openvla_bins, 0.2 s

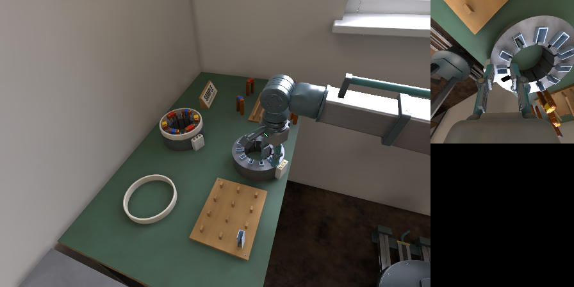R 169 42 710, 9 70 71, -54 -56 63, 32. Base. Camera 620, -9 -70 -70

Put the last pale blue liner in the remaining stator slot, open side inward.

118 135 106 129 139 139 84 128 128 128
